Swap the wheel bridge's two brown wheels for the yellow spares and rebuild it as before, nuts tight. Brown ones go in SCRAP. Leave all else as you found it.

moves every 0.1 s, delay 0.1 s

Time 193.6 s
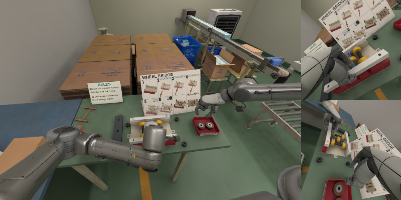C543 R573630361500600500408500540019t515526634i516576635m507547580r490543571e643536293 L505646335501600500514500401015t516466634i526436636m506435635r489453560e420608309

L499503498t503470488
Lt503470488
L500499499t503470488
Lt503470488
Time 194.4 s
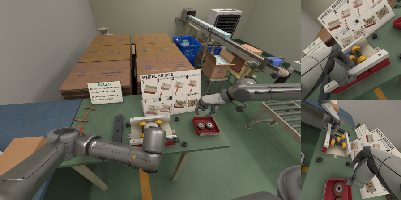C543 R573630361500600500408500540019t515526634i516576635m507547580r490543571e643536293 L506649335501600500514500401015t516466634i526435636m506435635r489453560e420609308

L499507498t503470488
L500503498t503470488
Lt503470488i496517493
Lt503470488
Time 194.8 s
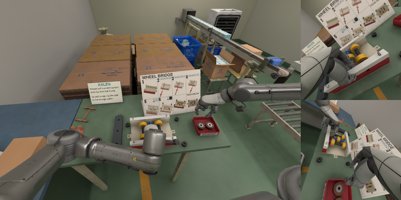C543 R573630361500600500408500540019t515526634i516576635m507547580r490543571e643536293 L506651335501600500514500401015t516466634i525435636m506435635r489453560e420610308

Lt503470488
L499500499t503473490i498515494m500512494
Lt501487497i499507498m500506498
Lt500500499i500499500m499500500
L499501499t500501500m500499500
Li500499500m500499500
Lm500499500
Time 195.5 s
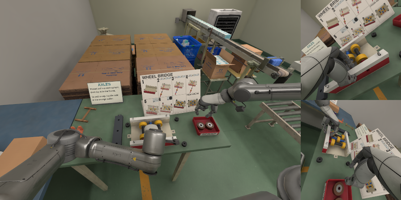C543 R573630361500600500408500540019t515526634i516576635m507547580r490543571e643536293 L506651335501600500514500401019t515469634i525434636m506433635r489453560e420610308

L499500498t500501500i500498500m500498500
L499492498t499505500i500493500m500494500r500501502
L499480499t499508500i500489499m500490500r500502505
L500468499t499505500i500492500m500493500r500501506e503487510
L499462499i500497500m501497500r500501506e503479515
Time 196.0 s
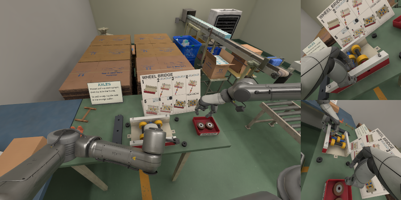C543 R573630361500600500408500540019t515526634i516576635m507547580r490543571e643536293 L506645335501600500514500401033t514474634i525425635m506425635r489455564e421607310

L499466499r500501505e502473519
L499474499t500499500i500501500r500502504e501471518
L500484499r500501503e500479512
L499493499
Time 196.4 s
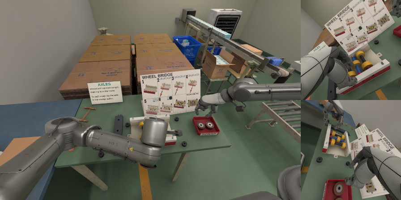C543 R573630361500600500408500540019t515526634i516576635m507547580r490543571e643536293 L506632335501600501514500401035t514475634i525424636m507424635r489456570e421597316

hold
hold
hold
B498495496
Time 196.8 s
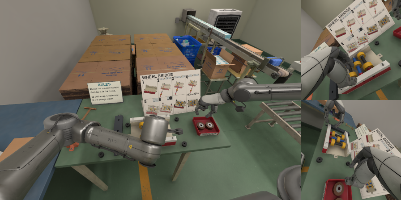C543 R573630361500600500408500540019t515526634i516576635m507547580r490543571e643536293 L506632335501600500514500401034t514474634i525424636m507424635r489456571e421597316

B492482487
B485469477
L507498497 B481462471
B481462471
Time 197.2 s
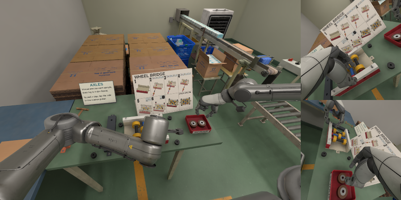C543 R574630361500600500408500540019t515526634i516576635m507547580r490543571e645536292 L507632334501600500514500401034t514474634i525424636m507424635r489456571e423597316

B486470478
B493485489
hold
hold
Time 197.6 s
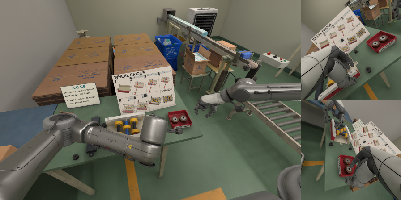C543 R571630362499600500408499540019t515526634i516576635m507547580r490543571e641537294 L504632335500600500514500401034t514474634i525424636m507424635r489456571e418597317

hold
hold
hold
hold
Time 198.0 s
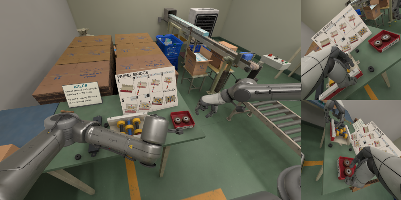C543 R573630361500600500408500540019t515526634i516576635m507547580r490543571e643536293 L506632335501600500514500401034t514474634i525424636m507424635r489456571e422597317

hold
hold
hold
hold
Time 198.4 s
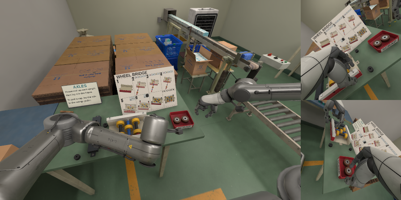C543 R573630361500600500408500540019t515526634i516576635m507547580r490543571e644536293 L506632335501600500514500401034t514474634i525424636m507424635r489456571e422597316

Lt500503501i500497501m499503499
Lt498512502i498486503m499516489
Lt496524501i496474501m499528469
Lt495530498i495471498m500523456
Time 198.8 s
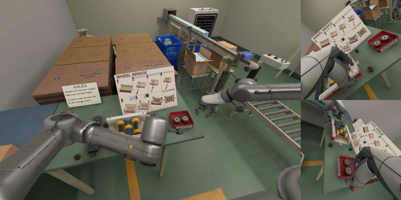C543 R573630361500600500408500540019t515526634i516576635m507547580r490543571e643536293 L506632335501600500514500401045t512487636i523409638m506442621r489456571e421597316

Lt497523497i494479496m501511461
Li495490497m501502481
Lm500501493
Lm500500496
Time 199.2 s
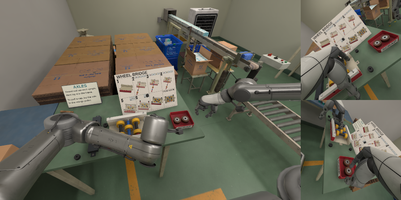C543 R573630361500600500408500540019t515526634i516576635m507547580r490543571e643536293 L506632335501600500514500401072t509509633i517389635m507454583r489456571e421597316

R498499499t500499500 L499499499t500498500i499502500
R489500503500495500500 L490500503t501494501i500505501e488487504
R477501507500489500500 L478501508500501500500t501492500i499507500e473470507
R464503513500483500500 L464502514t502490500i500506499e460462504
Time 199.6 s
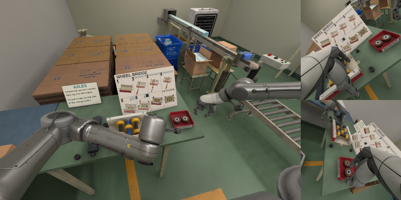C543 R568631363500600500405500533020t514526634i516576635m507547580r490543571e641539298 L501632337501600500513500401062t510504634i516397637m506453580r489456571e415590318

R455504517500478500500 L454502518500501500500t502490500i500505499e452471494
R452504518500476500500 L451503520500502500500t502490500i500506499
R452504517501476499500 L451503520500502500500t502490500i500508500
R452504517501476500500 L451502519500502500500t502490500i500510500
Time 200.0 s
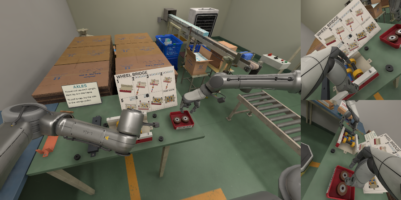C543 R549633371500600500400500498020t514525634i516576635m507547580r490543571e630548316 L482634345500600500511500401045t512491634i516406635m506453580r489456571e395581312

R452504517500476500500 L452502519500502500500t502489500i500511500e457493473
R452504518500476500500 L451503519t502490500i500511500e462492473
R452505518500476500500 L450504520500501500500t501491500i500511500
R452507518501476500500e440520536 L451503520501502500500t501494500i500505500
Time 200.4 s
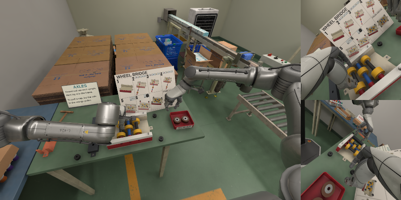C543 R528636379499600499407499462020t514525634i516576635m507547580r490543571e610559334 L461635354500600500508500400026t514478634i516419636m507453580r489456571e378577300

R453510517501477499500e434517533 L451503519501502500500t500501500i500505500
R459520514501480499500 L451504519t500499500
R468531511501484500500 L452507519500501500500i500504500
R481535507501490500500 L459517517500502500500t501490499i501511498m500500498r500500498
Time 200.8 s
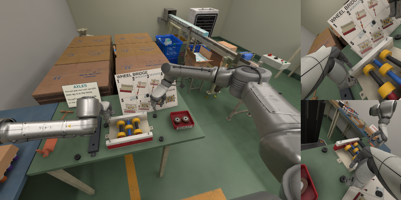C543 R511645386500600499424499435020t514525634i516576635m507547580r490543571e585568345 L440638363500600500506500400021t514476634i517424636m507453580r489456571e367572290

R493532502501496500500 L467529513t500499500i499500500m500500501r500500501e493506488
R500520500 L480534508t500501500i499497500r500500501
R502507499 L492533503r500500501
L499522499
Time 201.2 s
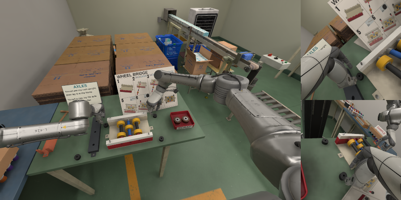C543 R509654387500600500426500433020t514525634i516576635m507547580r490543571e579574345 L429652368500600499504499400019t514474634i516425635m507453581r489456572e365577285

hold
L501500499
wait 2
L501499499
R501499499 L502499499
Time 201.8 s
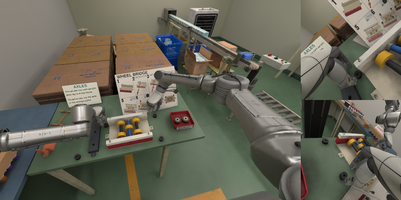C543 R509654387500600500426500433020t514525634i516576635m507547580r490543571e579574345 L429654368500600500504500400020t514475634i516424635m507453581r489456572e366579285

R502499499 L503499499
hold
hold
hold
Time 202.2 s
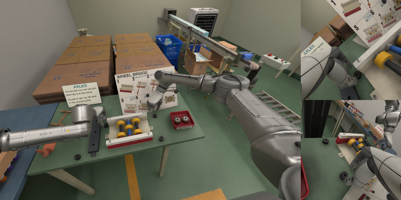C543 R509654387500600500426500433020t514525634i516576635m507547580r490543571e579574345 L430654368500600500504500400020t514475634i516424635m507453581r489456572e366579285

hold
Le502513496
L501499499e503524491
Le505528490
Le506527491
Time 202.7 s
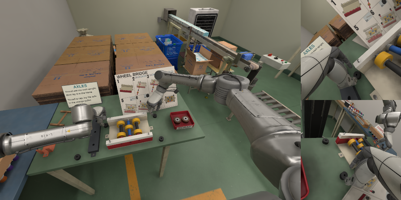C543 R509654387500600500426500433020t514525634i516576635m507547580r490543571e579574345 L430654368500600500504500400020t514475634i516424635m507453581r489456572e367587282

R501499499
hold
hold
hold
R501508499 L500508499
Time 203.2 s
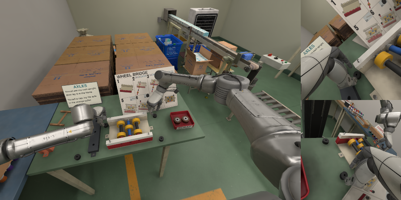C543 R509654388500600500426500433020t514525634i516576635m507547580r490543571e579574345 L430654368500600500504500400020t514475634i516424635m507453581r489456572e367590280

R502516499 L499516500
R502516499e489509501 L499517500
R501512500 L500513499
R500510499 L501510498
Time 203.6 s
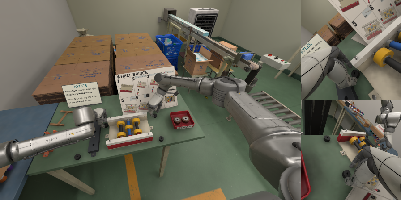C543 R510660388500600500426500433020t514525634i516576635m507547580r490543571e577577345 L430660368500600500504500400020t514475634i516424635m507453581r489456572e369594280

R500508498 L501507499
R501504499 L501504499
hold
L500499499
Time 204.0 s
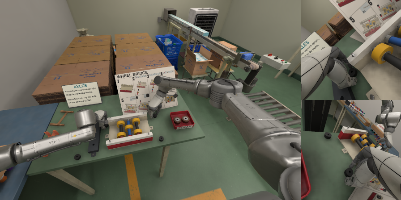C543 R510663388500600500426500433020t514525634i516576635m507547580r490543571e576579345 L430663368500600500504500400020t514475634i516424635m507453581r489456572e370596279

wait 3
Rt501503500i500497500 Lt500497500i500503500
Rt501504500i500496500 Lt501496500i500505500
Ri500495500
Rt501503500i500495500 Lt500497500i500505500
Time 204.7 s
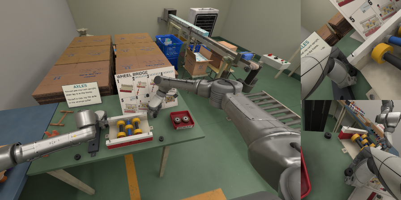C543 R510663388500600500426500433015t515529634i517572635m507547580r490543571e576579345 L430663368500600500504500400014t515471634i516428635m507454581r489456572e369596279

Rt500503500i500495500 Lt500497500i500505500
Rt500499500i500499500 Li500503500
Rt500510498i501490497m500500499r500500499 Lt500492498i501509497m500499498r500500499
Rt502521494i503480493m500500496r500500497 Lt501481494i503519493m500500497r500500497
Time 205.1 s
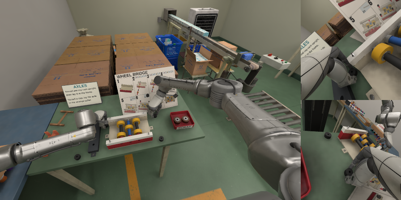C543 R510663388500600500426500433013t515529634i517569635m507547580r490543571e576579345 L430663368500600500504500400012t515470634i516431636m507453580r489456571e369596279

Rt503528490i505474489 Lt503473490i505527489m500500496r500500497
Rt502527491m500500497r500500497 Lt502473491i504525490m500500497r500500497
R501492498t503527490i503473489m500500497r500500497 L501491499t502473491i503526490m500500497r500500497
R501479498t503527490m500500497r500500497 L501477499t502474491m500500497r500500497
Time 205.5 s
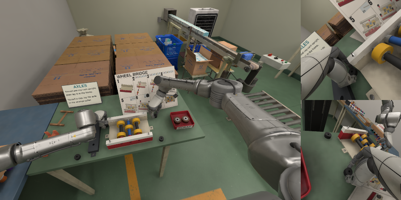C543 R510662388500600500426500433010t515531634i522568635m507548575r490543567e576578344 L430662368500600500504500400010t515469634i516432635m507453576r489456567e369595279

R501465499t503527490m500500497r500500497 L501463499t503473491m500500497r500500497
R500456498t503527490m500500497r500501497e506476505 L502453499t503473491m500500497r500499497
R496452497t504527490m500500497r500501497e503473506 L505449500500499500500t503473490m500500497r500499497
R490453495499499500500t504527490m500500497r500501497e498477505 L511450501500498500500t503473490m500500497r500499497
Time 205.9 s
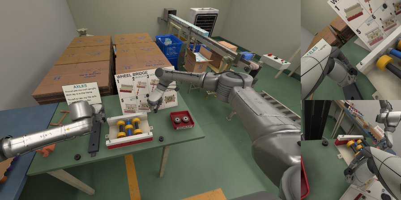C543 R509645388500600501426500433010t516532634i519568635m507548571r490544563e581568346 L431644368500600501505501400010t515469634i516432635m507453572r489456563e366586282

R480463491499498500500t504527490m500500497e489483506 L518463502500496500500t503473490m500500497
R468476487500498500500 L526484504500494501500t502474490m500499497r500499498
R464490486500498500500t504527490m500501499r499502499 L524501504499495501500t502474490
R468500488 L512508502t502474491i505527489m500499499r500498499
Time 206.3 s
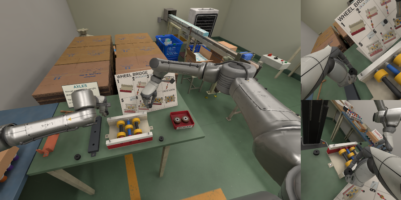C543 R497634383500600500428500431010t516532634i519568635m507548568r489545561e576563348 L440635370500600500512500401010t516468633i516431635m507452568r489454561e371585290

R479505491500499500500 L503507500t502474491
R491508494 L501503498t502474491
R499507498 Lt502474490
L501499499t502474490
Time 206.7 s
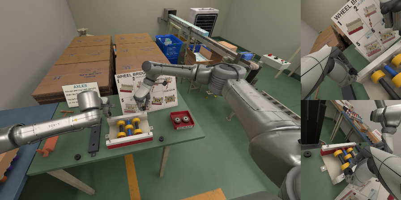C543 R491637381501600500429500430011t516532634i519568635m507549568r489547560e572565348 L441637370500600500512500401011t515468634i517432635m507452568r489453560e373586290

Lt502474491
Lt502474491
Lt502474491
Lt502474491
R500500498 L501500499t502474491
R500507499 L500507499t502474490
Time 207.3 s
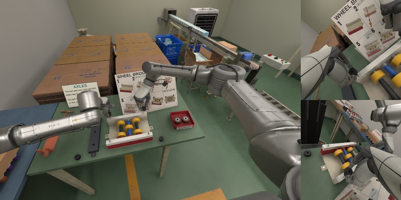C543 R491637381500600500429500430011t516532634i519568635m507549568r489547560e572565348 L440637370500600500512500401011t515468634i517432635m507452568r489453560e372586290

R499513499e491507500 L500513499t502474490
R499515499e489508501 L500515499t502474491
R500512499t507527490 L500512499t502474491
R501510499t507527490 L501510499t502474491
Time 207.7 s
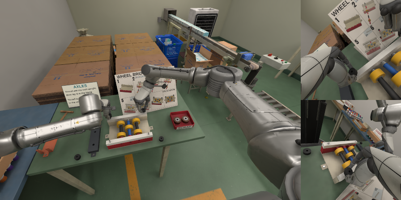C543 R490643381500600500429500430011t516532634i519568635m507549568r489547560e570568348 L440643370500600500512500401011t515468633i517432635m507452568r489453560e373589289

R501507499500504500500t507527490 L501507499501503500500t502474491e499500499
R501503499500523500500t507527490 L501504499500522500500t502474491
R501500499501542500500t508527490e536491496 L500500499500542500500t502474491
R501500499501545500500t508527490 L500500498500545499500t502473491i504526490
